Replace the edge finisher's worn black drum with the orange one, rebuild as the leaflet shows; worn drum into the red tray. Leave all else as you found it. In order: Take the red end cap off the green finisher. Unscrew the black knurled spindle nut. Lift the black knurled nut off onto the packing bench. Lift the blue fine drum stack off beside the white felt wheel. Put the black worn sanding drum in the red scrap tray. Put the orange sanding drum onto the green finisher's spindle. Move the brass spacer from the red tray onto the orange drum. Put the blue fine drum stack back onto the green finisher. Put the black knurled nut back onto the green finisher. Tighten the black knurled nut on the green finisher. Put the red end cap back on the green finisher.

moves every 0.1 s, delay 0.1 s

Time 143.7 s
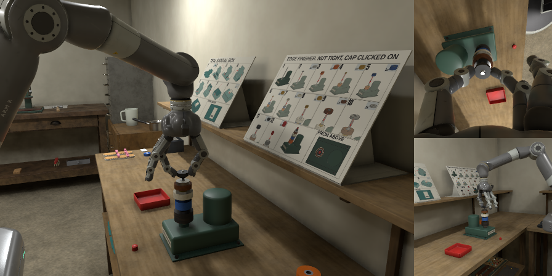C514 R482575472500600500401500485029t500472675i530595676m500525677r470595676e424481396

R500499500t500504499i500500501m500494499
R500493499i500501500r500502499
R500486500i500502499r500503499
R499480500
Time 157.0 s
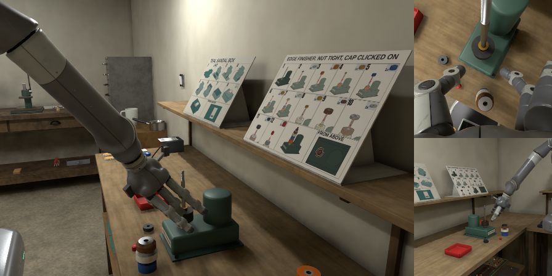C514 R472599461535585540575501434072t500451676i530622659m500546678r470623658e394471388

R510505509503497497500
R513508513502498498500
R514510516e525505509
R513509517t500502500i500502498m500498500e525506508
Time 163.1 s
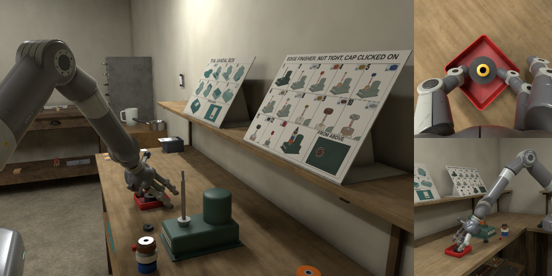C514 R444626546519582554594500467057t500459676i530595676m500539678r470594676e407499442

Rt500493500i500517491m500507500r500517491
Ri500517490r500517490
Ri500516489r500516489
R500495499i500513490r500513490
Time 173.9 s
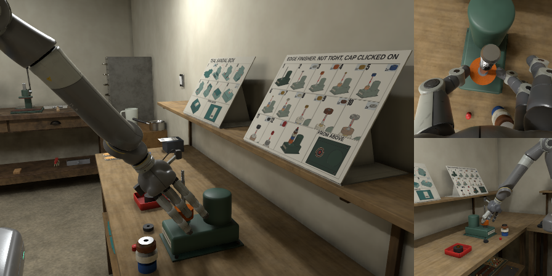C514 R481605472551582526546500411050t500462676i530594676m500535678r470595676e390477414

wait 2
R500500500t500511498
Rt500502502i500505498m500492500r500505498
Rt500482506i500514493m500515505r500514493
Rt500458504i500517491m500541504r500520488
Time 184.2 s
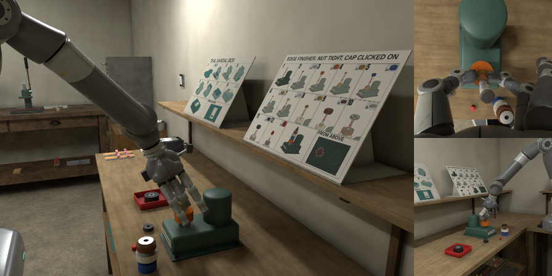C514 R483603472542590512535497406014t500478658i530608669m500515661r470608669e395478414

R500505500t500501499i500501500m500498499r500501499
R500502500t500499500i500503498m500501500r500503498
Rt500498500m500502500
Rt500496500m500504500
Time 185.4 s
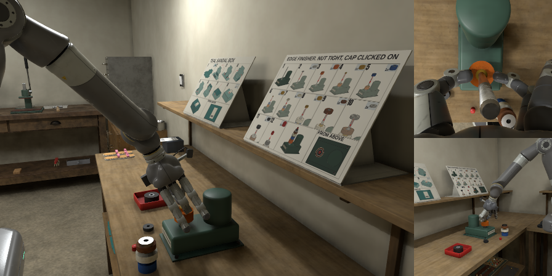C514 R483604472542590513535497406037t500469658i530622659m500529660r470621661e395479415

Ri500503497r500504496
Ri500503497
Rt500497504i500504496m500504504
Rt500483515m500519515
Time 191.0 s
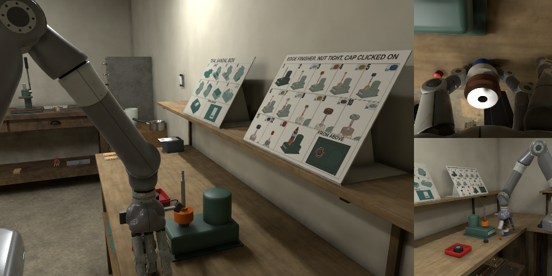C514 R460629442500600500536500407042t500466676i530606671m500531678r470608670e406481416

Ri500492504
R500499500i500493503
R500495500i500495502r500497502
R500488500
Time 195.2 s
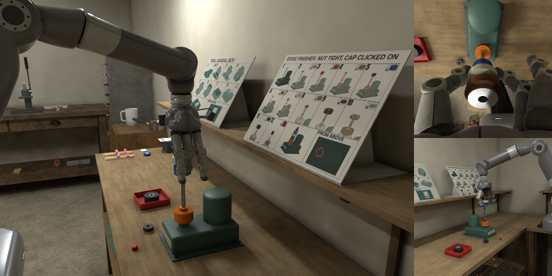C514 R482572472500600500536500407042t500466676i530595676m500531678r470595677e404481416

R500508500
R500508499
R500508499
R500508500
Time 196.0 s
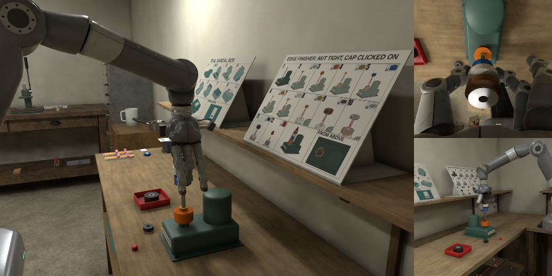C514 R482580472500600500536500407043t500465676i530595676m500532678r470595677e405482418

R500508500
R499508500
R499508500
R500508500
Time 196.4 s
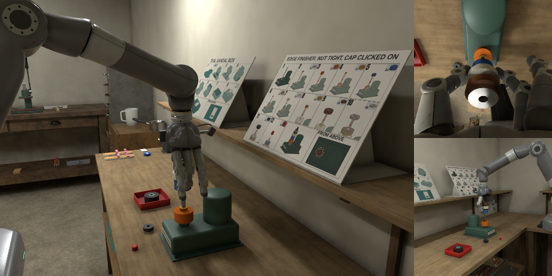C514 R482584472500600500536500407043t500465676i530595676m500532678r470595677e405482419

R500508499
R500507500
R500507500
R500508500
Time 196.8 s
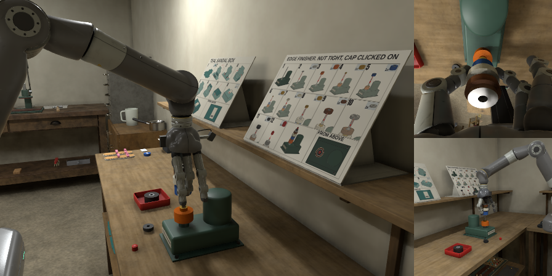C514 R482587472500600500536500407043t500465676i530595676m500532678r470595677e406483421

R500508500
R500509499
R499514499
R499518500
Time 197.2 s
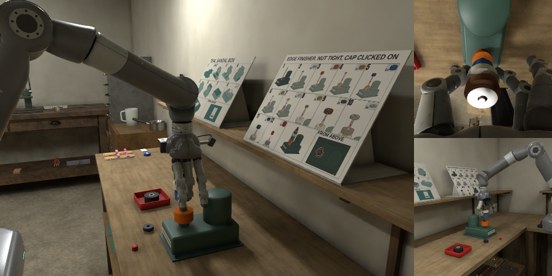C514 R482592472500600500536500407043t500465676i530595676m500532678r470595677e407484422

R500515500
R500510499t500511497m500482495
R500505499t500504499m500494499
Rt500499500m500501500
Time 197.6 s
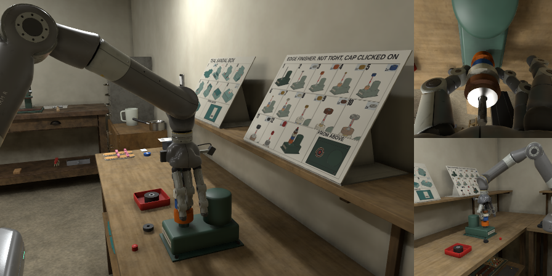C514 R482598472500600500536500407044t500465676i530595676m500532678r470595677e408485424

R500500500t500498500m500502500
Rt500497500m500503500
Rt500496500m500504500
Rt500491500i500514493m500509500r500515492
Ri500520489r500522487
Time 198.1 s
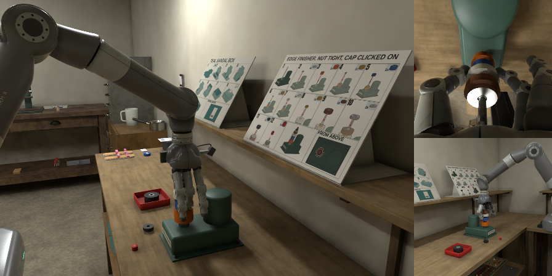C514 R482598472500600500536500407053t500461676i530595676m500537678r470595676e408485424

Rt500495500i500522486r500521486
Ri500516489r500514490
R499500499i500511492r500509492
R494498497i500506495r500506495
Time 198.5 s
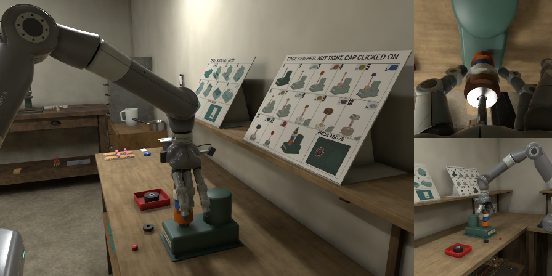C514 R482598472500600500536500407065t500455676i530620661m500543678r470620661e408485424

R487494495
R476489491i500502498
R465487489500498500500t500504500m500496500
R454491491500487500500t500507500m500494500r500503497
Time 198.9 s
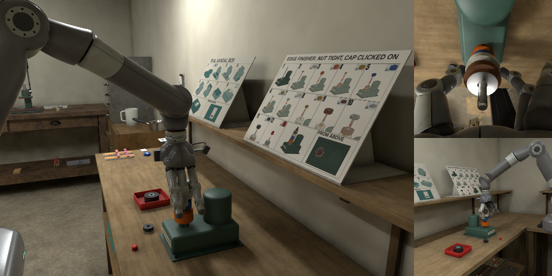C514 R474595469500600500536500407065t500455676i530622660m500543678r470622660e401480416

R447497496499475500500t500504499i500502498m500494499r500502498
R444504502499469501500t500503500i500503497m500497500r500503497
R443511509499466501500t500505500m500495500
R449517517499464501500
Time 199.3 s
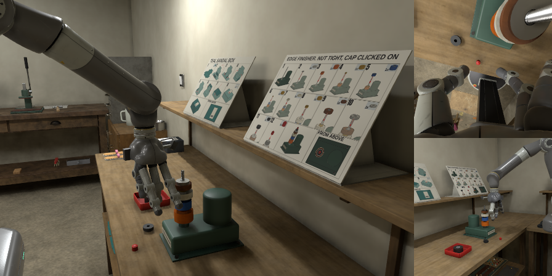C514 R451595469500600500568500427054t500460676i530621660m500538678r470621660e393475405

R457522524500462501500t500501500m500499500
R475526530500458501500t500505499i500502498m500493498r500502498
R495527533500455500500t500502500i500504497m500498500r500504496
R512527531500454501500t500504499i500503497m500494499r500503497
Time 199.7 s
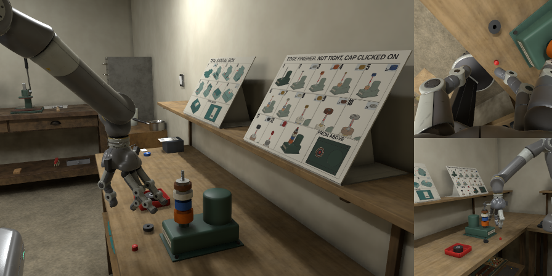C514 R436605480501600499598499481044t500464675i530621661m500532677r470620661e394478415

R523525526501455501500t500499500i500504497m500501501r500505496
R528522520501460501500t500500501m500502501
R529519515501467500500
R524515510501479500500e516512514
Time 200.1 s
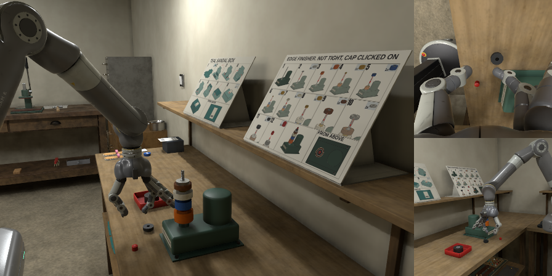C514 R445615490500600499589501545043t500465676i530625657m500532678r470622659e405486426

R517509506501490500500r500503497
R510504503501497500500
hold
R501500500501500499500r500503497
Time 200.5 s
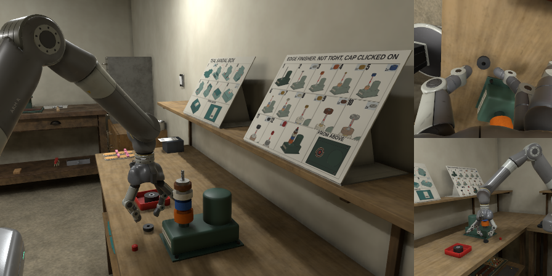C514 R451619493499600499581501558044t500465676i530624658m500532678r470623659e408489429

hold
hold
hold
hold
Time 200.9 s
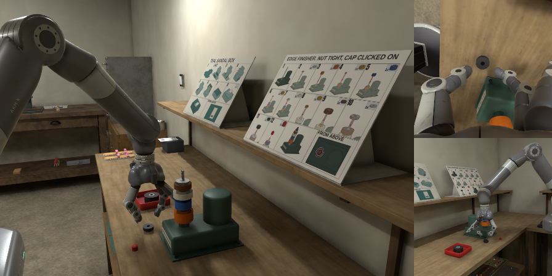C514 R451619493500600500581500558044t500465676i530624658m500532678r470622659e407488429

R500505500
R500510500
R500516500
R500518500t500505500m500495500r500502498
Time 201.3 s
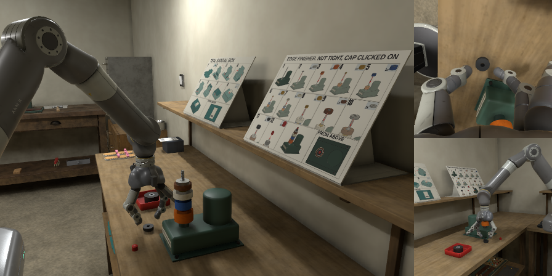C514 R451623493500600500581500558044t500465676i530624658m500532678r470622659e408490431

R500517500t500512500m500488500
R500512500t500504499i500500499m500494499r500502498
R500507499t500503500i500501499m500497500r500503497
R500504499t500504499i500501499m500494499r500503497
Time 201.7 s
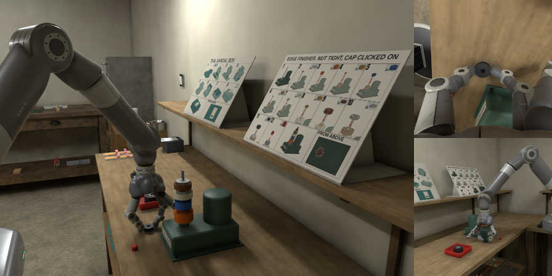C514 R451629493500600500581500558032t500471676i530621660m500526678r470621660e410492433

Rt500509497i500499500m500487496r500500499
Rt500513496i500495504m500481493r500496503
Ri500493506m500481493r500494505
Ri500494504r500495504
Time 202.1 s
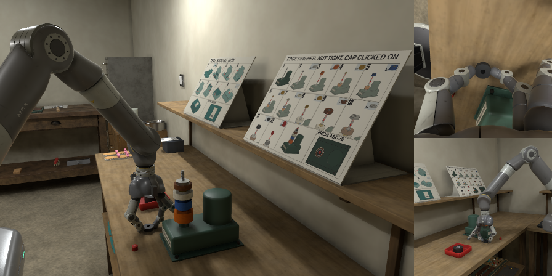C514 R451629493500600500581500558029t500472676i530614666m500525678r470614666e410492433

Ri500495503r500496503
Ri500496503r500496502
Ri500492505r500497502
R501500500i500494504r500498501
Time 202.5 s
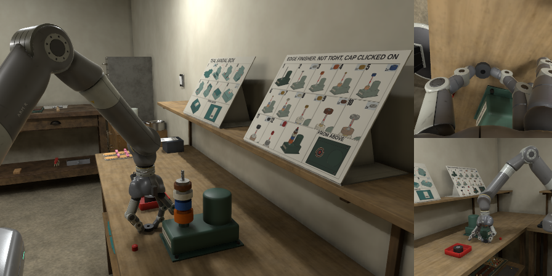C514 R451629493500600500581500558029t500472676i530608670m500525678r470608670e410492433

Ri500498501r500495503
Ri500498501m500482494r500496503
Rr500496502
hold
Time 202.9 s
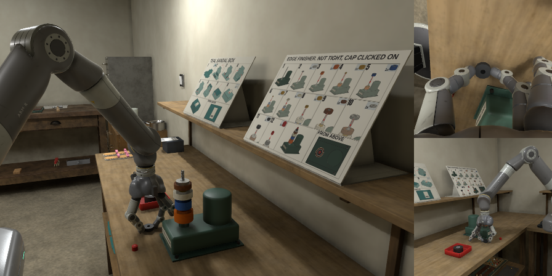C514 R451629493500600500581500558029t500472676i530604673m500525678r470606672e410492433

R500497500i500497501r500502499
R500491500500499501500
R502482500500492501500i500497501
R504474499500481500500i500496502
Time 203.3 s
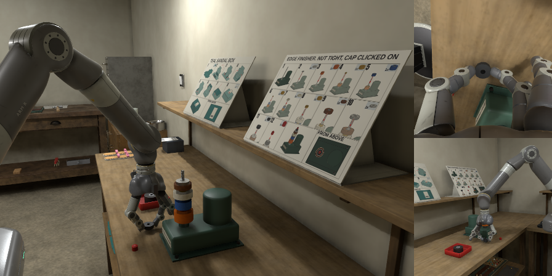C514 R452625493500600500578500562029t500472676i530600674m500525678r470605672e410491431

R506466498500470500500i500495502
R510459498500460500500
R513456497500456500500
R515456496499457500500
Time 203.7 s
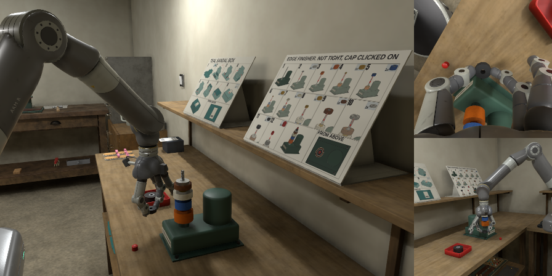C514 R456608492500600501533499594029t500472676i530595676m500525678r470606672e411485421

R516456496499458500500
R517457496499459500500
R518458495500460500500
R519459493500461501500
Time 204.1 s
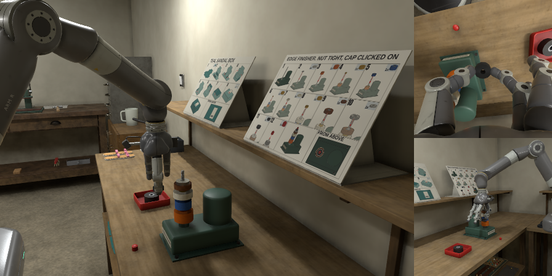C514 R463589490500600501469499595029t500472676i530595676m500525678r470606672e413482413

R519462491499462501500
R520464490499462500500
R521468487500462500500
R522473482500462500500
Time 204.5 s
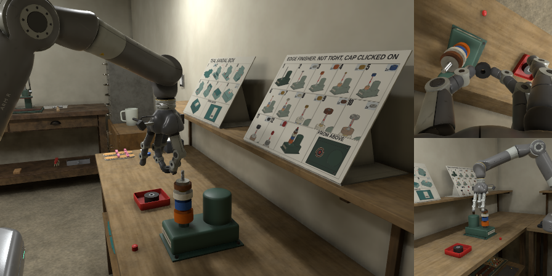C514 R472572485500600501421499562029t500472676i530595676m500525678r470606672e415480407

R522480479499464500500
R520488476499469500500
R517496477500477500500
R511501481500488500500
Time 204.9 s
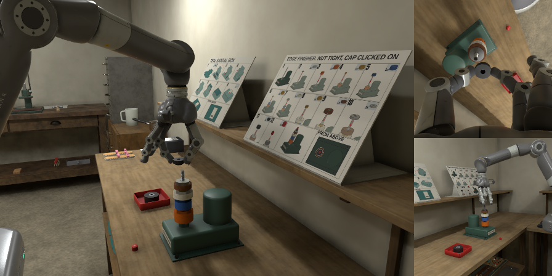C514 R481567475500600500402500519029t500472676i530595676m500525678r470606672e417479402

R506503489500496500500
R502502496
hold
hold
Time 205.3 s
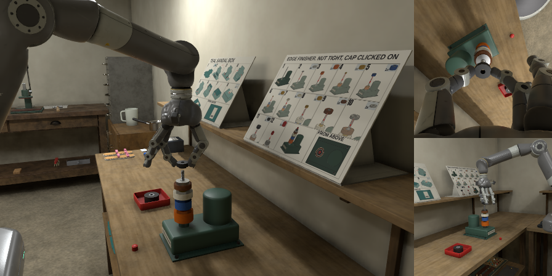C514 R482567472500600500401499516029t500472676i530595676m500525678r470606672e417479401

R500503500
R500506500
R500508500
R500507500
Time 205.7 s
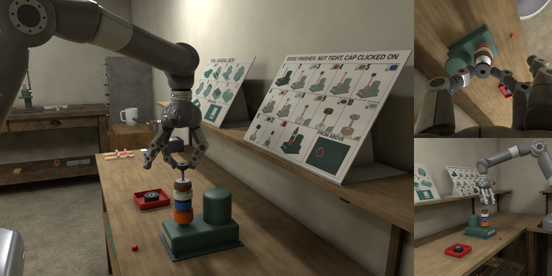C514 R482570472499600500401499516029t500472676i530595676m500525678r470606672e417479401

R500504500
hold
hold
R500505500
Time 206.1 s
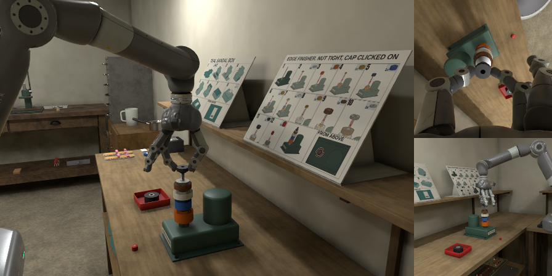C514 R482571472500600500401500516029t500472676i530595676m500525678r470606672e417479401

R500511500
R500513500
R500510499500503500500
R500505499500521500500e496500505
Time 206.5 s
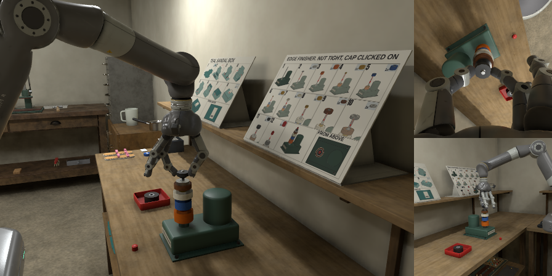C514 R482575472499600500402499518029t500473676i530595676m500525678r470606672e418480402

R500502500500540500500
R500501499500549500500
R500501499500550500500
R500501500499549500500
